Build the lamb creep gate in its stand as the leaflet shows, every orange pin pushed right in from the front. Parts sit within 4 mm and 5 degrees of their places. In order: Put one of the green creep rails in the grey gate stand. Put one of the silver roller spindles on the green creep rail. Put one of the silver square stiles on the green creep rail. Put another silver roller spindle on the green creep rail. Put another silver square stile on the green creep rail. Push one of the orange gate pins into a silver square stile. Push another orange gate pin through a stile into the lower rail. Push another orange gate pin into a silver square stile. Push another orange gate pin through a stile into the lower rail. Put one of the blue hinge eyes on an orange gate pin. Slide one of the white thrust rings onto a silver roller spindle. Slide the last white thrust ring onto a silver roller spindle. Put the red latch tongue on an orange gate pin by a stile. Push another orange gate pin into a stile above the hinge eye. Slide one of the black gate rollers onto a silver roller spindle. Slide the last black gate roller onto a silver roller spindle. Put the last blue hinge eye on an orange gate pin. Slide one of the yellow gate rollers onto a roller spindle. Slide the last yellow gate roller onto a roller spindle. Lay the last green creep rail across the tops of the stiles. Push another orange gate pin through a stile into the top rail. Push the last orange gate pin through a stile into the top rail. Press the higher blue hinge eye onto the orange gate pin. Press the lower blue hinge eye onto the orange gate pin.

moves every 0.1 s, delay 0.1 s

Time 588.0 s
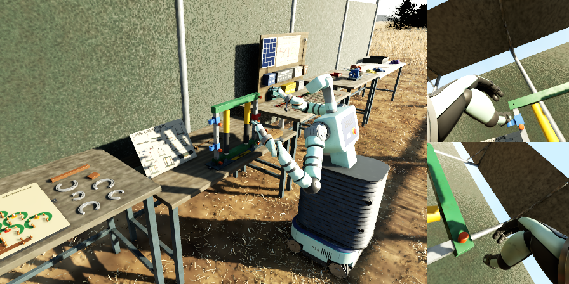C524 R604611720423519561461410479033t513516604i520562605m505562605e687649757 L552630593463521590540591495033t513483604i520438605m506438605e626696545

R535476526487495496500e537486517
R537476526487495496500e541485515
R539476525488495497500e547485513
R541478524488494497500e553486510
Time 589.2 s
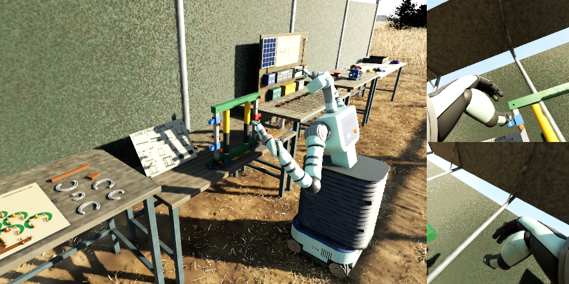C524 R655590746414548519453412510033t513516604i520562605m505562605e746646761 L552631593463521590540591495033t513483604i520438605m506438605e625696545

R543503511494492500500e507533495
R546508510494492500500e505536494
R547512508495491501500e504537492
R546518505496490501500e503538490
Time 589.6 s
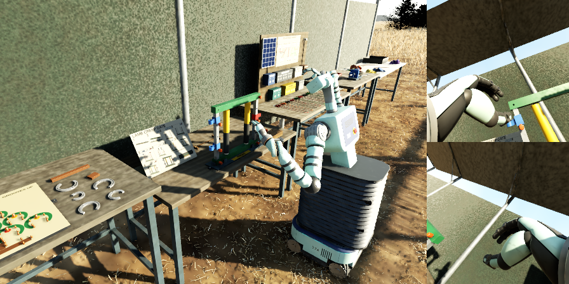C524 R674592749412548504453413512033t513516604i520562605m505562605e749661758 L552630593463521590540591495033t513483604i520438605m506438605e626696546

R544522503498490500500e503536489
R536520501499492500500
R525516500499494500500
R512509500
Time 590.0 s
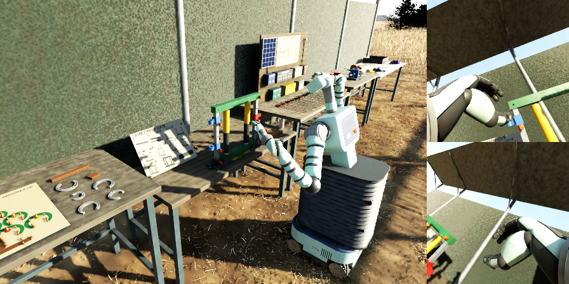C524 R692600749412546491453412508033t513516604i520562605m505562605e751674754 L552630593463522590540591495033t513483604i520438605m506438605e625696545

hold
R500500500
hold
hold
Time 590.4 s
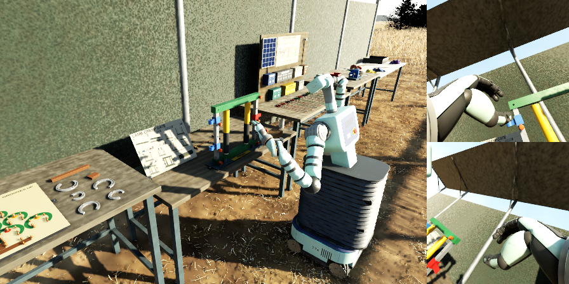C524 R693602749412547489452412508033t513516604i520562605m505562605e751674753 L552630593463521590540591495033t513483604i520438605m506438605e625696545

hold
R500499499
hold
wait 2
B500496500
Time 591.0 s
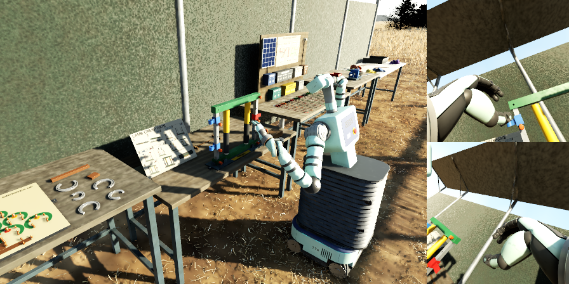C524 R693602749412547489452412508033t513516604i520562605m505562605e751674753 L552630593463521590540591495033t513483604i520438605m506438605e625696545

B500485499
B500470497
B501457496
B501449496
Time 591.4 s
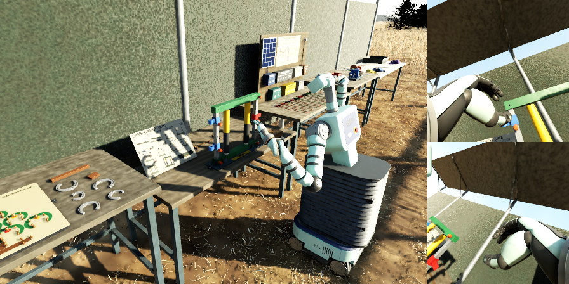C524 R702602757412547490452412508033t513516604i520562605m505562605e760675761 L560631603463521591540591495033t513483604i520438605m506438605e633696555

B501446496
B501449496
B501458497
B500472498
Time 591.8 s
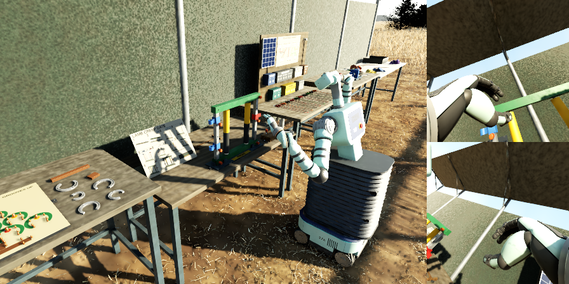C524 R720603775412546491453412509033t513516604i520562605m505562605e776674777 L576630622464522591540591494033t513483604i520438605m506438605e647696572

B500487499
hold
hold
hold
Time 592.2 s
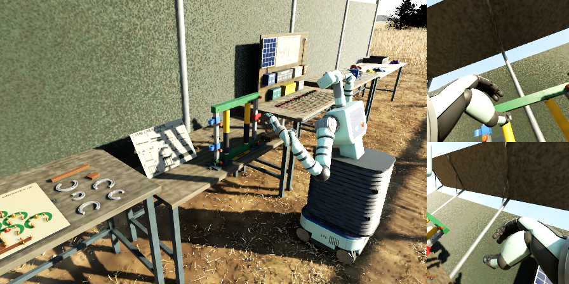C524 R721602776412547491452412508033t513516604i520562605m505562605e779674779 L577631623464521591541591495033t513483604i520438605m506438605e649696574

hold
hold
hold
hold
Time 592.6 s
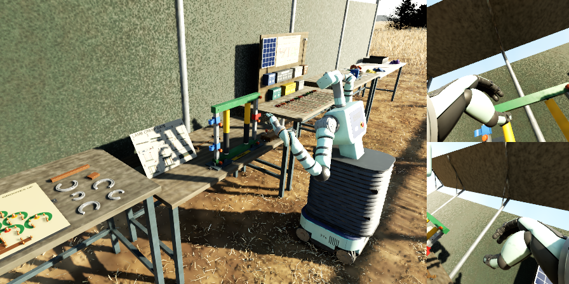C524 R722602777412547491453412509033t513516604i520562605m505562605e779675779 L577630624464522591540591494033t513483604i520438605m506438605e649696574

L502505508499501500500
L504512519497503500500
L505518530495504500500
L506523539493505500500
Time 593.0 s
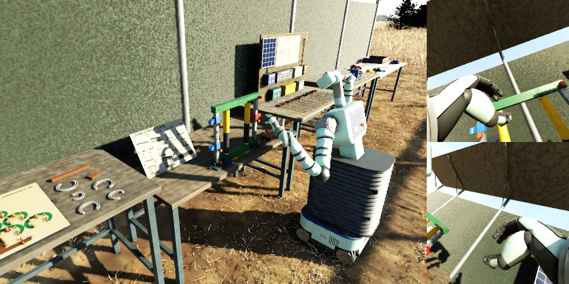C524 R721602776412547491453412509033t513516604i520562605m505562605e779675779 L579636632468525591540591489033t513483604i520438605m506438605e650698576

L507525543492506500500
L508524543491506500500
L508523543490505500500
L509522544489505499500
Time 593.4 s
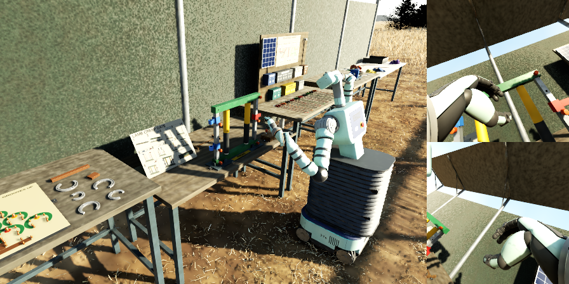C524 R721602777412547491453412509033t513516604i520562605m505562605e779674779 L582648651475537589538589474033t513483604i520438605m506438605e648700579

L509521545489505499500
L509520546489505500500
L509519546488505500500e472490504
L509518546487504500500e468490509
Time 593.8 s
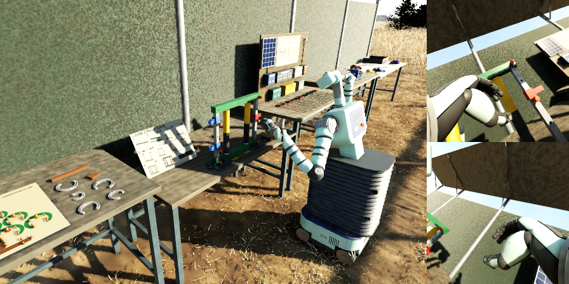C524 R721602776412547491453412509033t513516604i520562605m505562605e779674779 L587658672482552583536583456033t513483604i520438605m506438605e640696579

L509517546486504499500e464491515
L510516547486504499500e460493523
L510516547485503499500e458493529
L510515548485503499500e457491535
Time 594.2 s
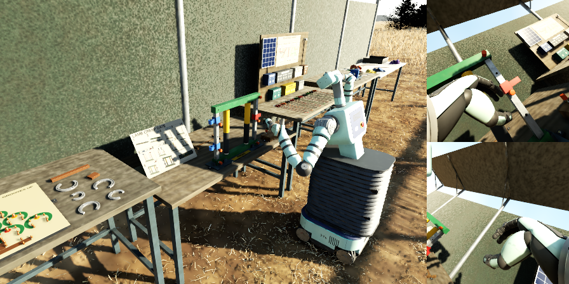C524 R721602777412547491453412509033t513516604i520562605m505562605e779675779 L591667693487569571533571438033t513483604i520438605m506438605e623693589

L510514548484503499500e457488541
L510514548484503499500e459486547
L511513549483503499500e463484553
L511513549483502498500e468484559
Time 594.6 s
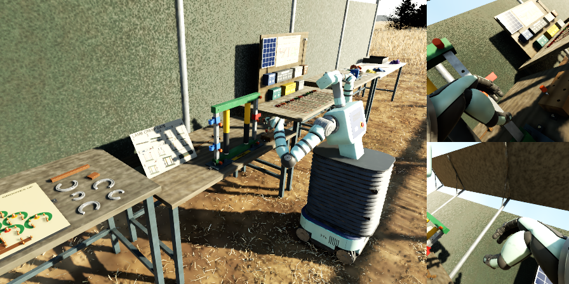C524 R721602777412547491453412509033t513516604i520562605m505562605e779674779 L596675715491584553531553421033t513483604i520438605m506438605e606688610

L510513549483502498500e474484562
L510513550482502498500e481484566
L511512549482502497500
L511513549482502497500
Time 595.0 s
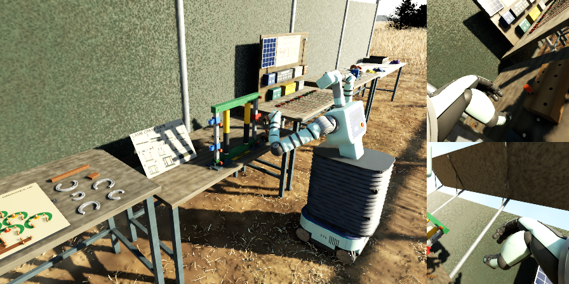C524 R721602777412547491453412509033t513516604i520562605m505562605e779674779 L602682736495596528529529409033t513483604i520438605m506438605e598681638

L511513548482501497500
L510512545483501497500
L508510535487501498500
L506506523492501498500
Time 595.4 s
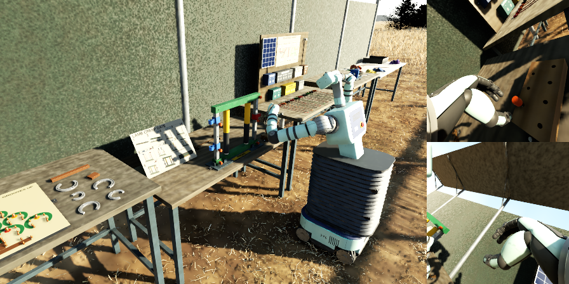C524 R722603777412547491453412509033t513516604i520562605m505562605e779674779 L606688755499600503528504404033t513483604i520438605m506438605e601673663

L503502510496500499500
hold
hold
L500498499
